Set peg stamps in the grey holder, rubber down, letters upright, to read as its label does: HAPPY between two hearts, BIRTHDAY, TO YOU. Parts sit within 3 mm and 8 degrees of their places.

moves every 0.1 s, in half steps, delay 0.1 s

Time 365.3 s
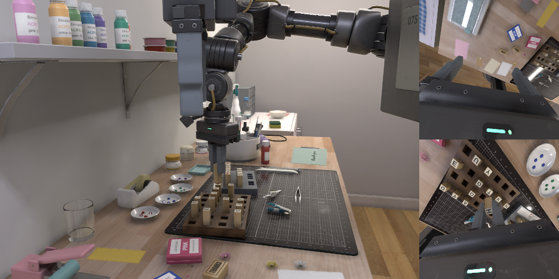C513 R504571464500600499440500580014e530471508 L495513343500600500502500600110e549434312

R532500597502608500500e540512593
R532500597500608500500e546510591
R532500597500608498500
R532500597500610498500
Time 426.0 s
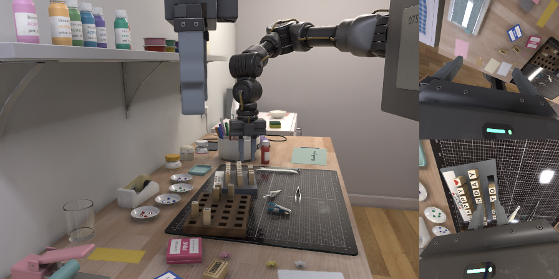C513 R527578513500600500600500507024e560481555 L496513343500600500502500600110e549434312

R448500405500396500500e422484416
R448500407498392500500
R448498409500392500500
R448500407500392500500
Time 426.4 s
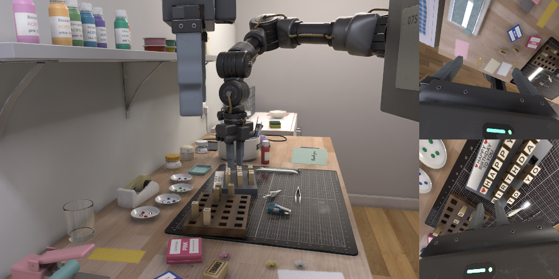C513 R516577493500600500572500570024e544478538 L495513343500600500502500600110e549434312

R448500407500392502500
R448500407498392502500e454488401
R448500407498392500500e460486399
R448498407500392500500e466484395
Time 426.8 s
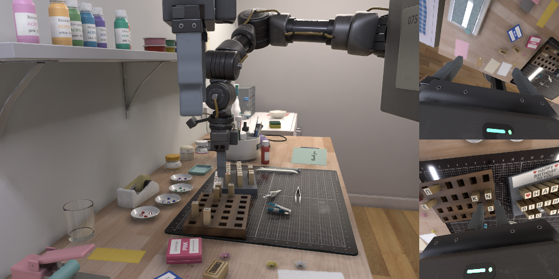C513 R505577474500600500503500600024e533476518 L495513343500600500502500600110e549434312

R450500409500392502500e472488393
R450500411498392502500e478496394
R456504423498392500500e484510410
R465508437500396500500e490516426
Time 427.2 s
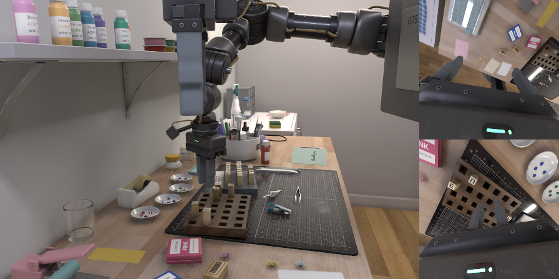C513 R494577456500600500433500574024e527474496 L495513343500600500502500600110e549434312

R475514457500416502500e493524450
R485518474500438502500
R494516490498466500500
R498510498
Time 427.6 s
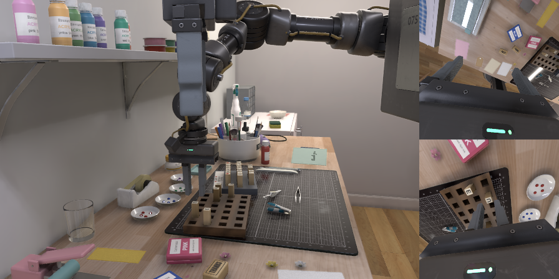C513 R489580446500600501403500524024e525478484 L495513343500600500502500600110e549434312

hold
R500502500
hold
hold
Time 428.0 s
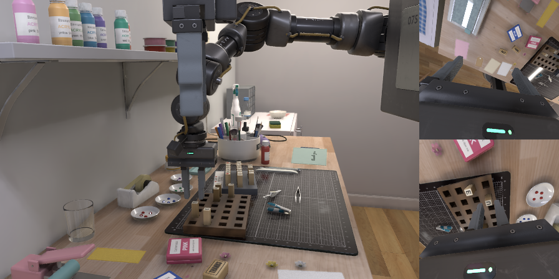C513 R488581445501600500402501518024e525479484 L495513343500600500502500600110e549434312

hold
R502516500
R502532500
R502540500e496542502
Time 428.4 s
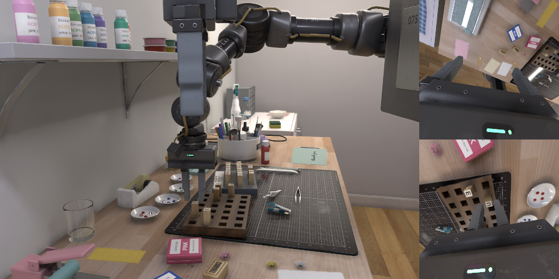C513 R489583445501600500402501518024e525480483 L495513343500600500502500600110e549434312

R498536502e498540502
R500526500e498528500
R500512500500500502486
hold
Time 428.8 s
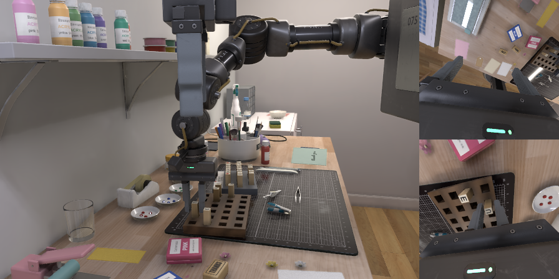C513 R488590445501600500402501518024e525487483 L495513343500600500502500600110e549435312

hold
hold
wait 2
R500498500500500500496
R500490500500500500505
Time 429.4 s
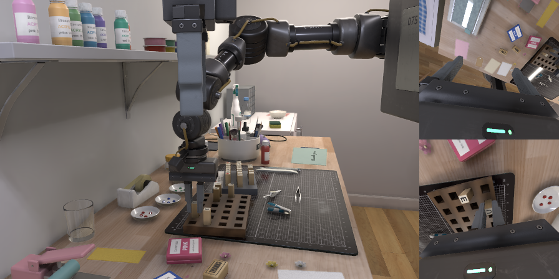C513 R489590445500600500402500518014e525487484 L495513343500600500502500600110e549435312

R500478500
R502448502
R504422508500504500500
R517414532500520500500
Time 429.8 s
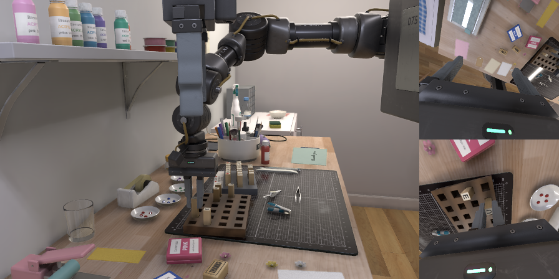C513 R489585445500600500402500518014e525483485 L495513343500600500502500600110e549435312

R533430561502540498500
R546458587500570498500
R552484599500594498500
R554500605500606498500
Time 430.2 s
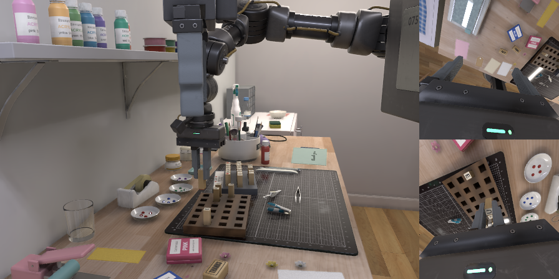C513 R494571456499600500410499544014e528474500 L495513343500600500502500600110e549435312

R556502605500608498500e540510615
R556500605500608500500e548506611
R556498605502608500500
R554500603500608498500
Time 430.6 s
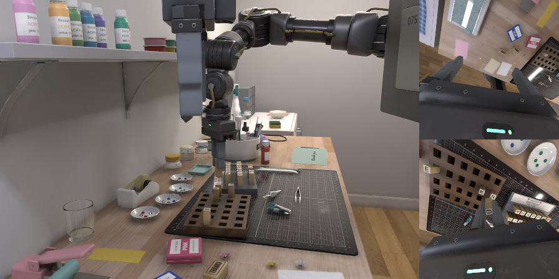C513 R505571477500600500465500594014e536476524 L495513343500600500502500600110e549434312

R554500605500608498500
R554500605500610498500
R556500605500608498500e578508584
R554500601500608500500e584506580
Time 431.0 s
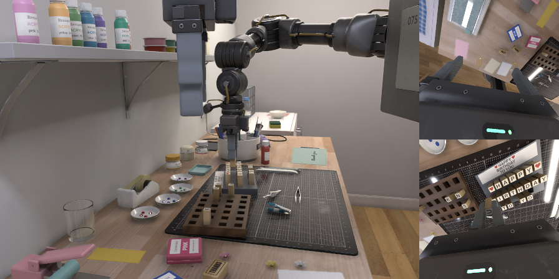C513 R517571499500600500539500592014e549479544 L495513343500600500502500600110e549435312

R552500599502608500500e581508568
R546502589502608498500e575510558
R538506573500604498500e567512549
R527512551500584500500e549512533
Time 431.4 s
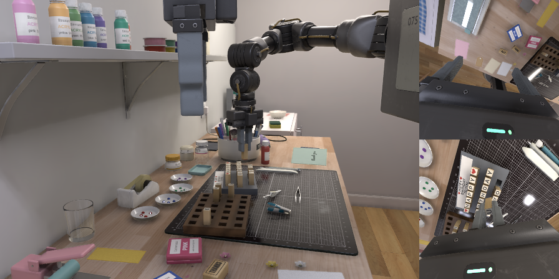C513 R527571519500600500592500539014e566480559 L495513343500600500502500600110e549435312

R517516534500560500500
R508512516500534500500
R502508504
hold
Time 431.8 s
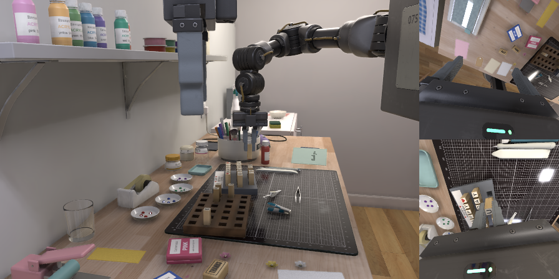C513 R531573527500600500600500494014e574483564 L495513343500600500502500600110e549434312

R500502498
hold
hold
hold
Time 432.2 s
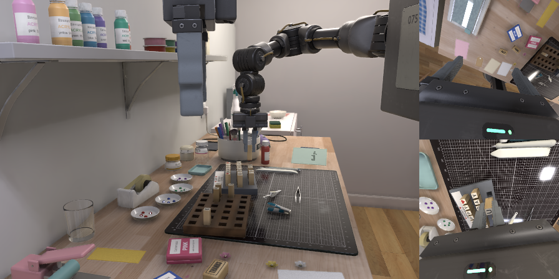C513 R531574526500600500600500493014e574483564 L495513343500600500502500600110e549434312

R500510498
R500526494
R500544496
R502556498
R502556500
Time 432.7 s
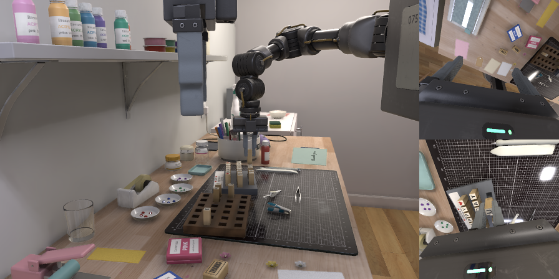C513 R531579526500600500600500493014e572485563 L495513343500600500502500600110e549434312

R502546500500500500500
R500532500
R500522500
hold
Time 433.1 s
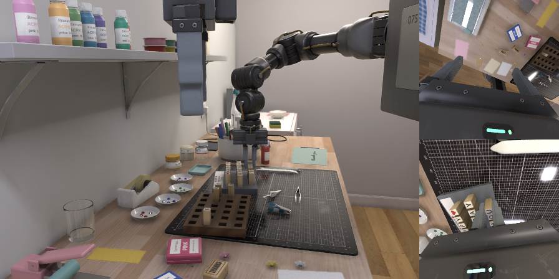C513 R531588526500600500600500493014e571490562 L495513343500600500502500600110e549434312

hold
R500500500
hold
hold
R500500500500500500510
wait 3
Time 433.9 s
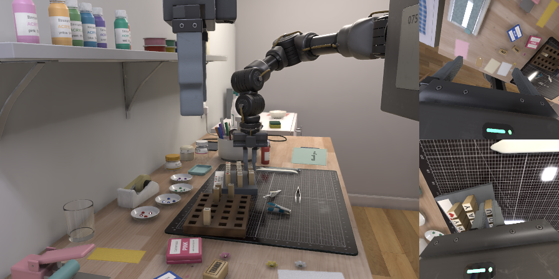C513 R531590526500600500600500493014e570491562 L495513343500600500502500600110e549434312

hold
hold
R500496500
R500492500
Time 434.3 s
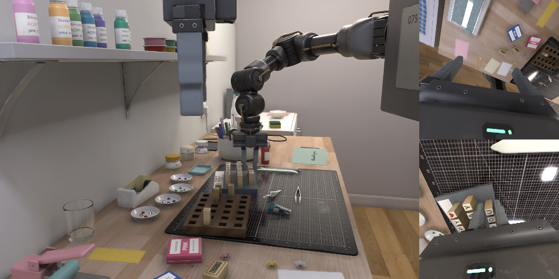C513 R531590526500600500600500493024e570491562 L495513343500600500502500600110e549434312

R500476500
R500452500
R504428494500500500540e510460506 Le502500500
R514414486500500500540e512452506
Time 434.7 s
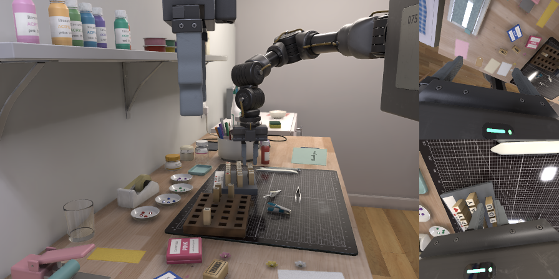C513 R531583526500600500600500493024e571489563 L495513343500600500502500600110e549434312

R525412473500500500540e508442500
R535424463500500500540e506448498
R541442457500500498540e498452492
R541460459500500498540e496462492
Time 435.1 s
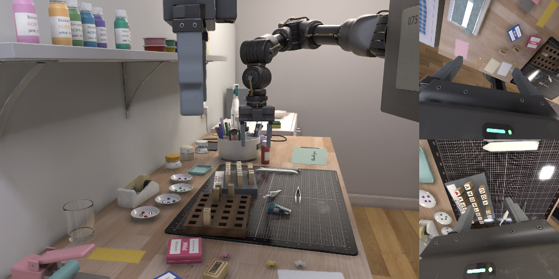C513 R537567520499600500600501493077e574478563 L495513343500600500502500600110e549434312

R533474467
R523484475
R516490484
R508494492
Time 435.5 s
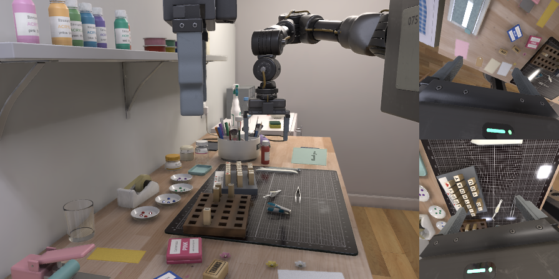C513 R543562514499600500600501493110e573473562 L495513343500600500502500600110e549434312

R502498496
R500500498
hold
hold
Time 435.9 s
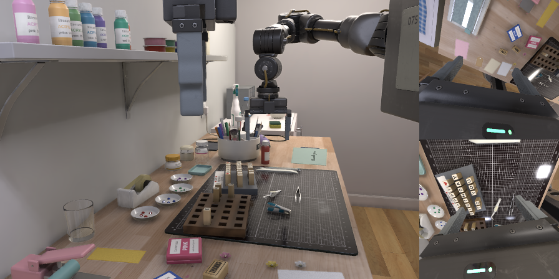C513 R543561513500600500600500493110e572472562 L495513343500600500502500600110e549434312

hold
hold
hold
hold
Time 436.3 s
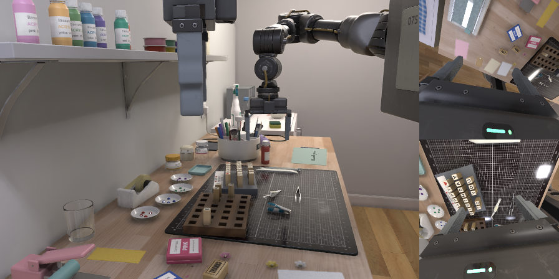C513 R543561513500600500600500493110e572472562 L495513343500600500502500600110e549434312

hold
hold
hold
hold
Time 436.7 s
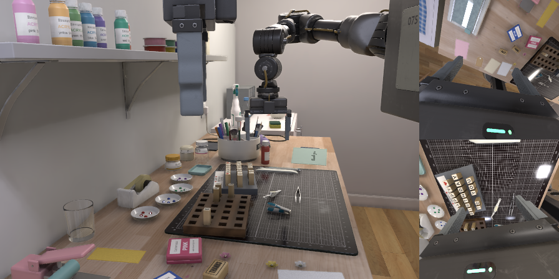C513 R543561513500600500600500493110e572472562 L495513343500600500502500600110e549434312

done
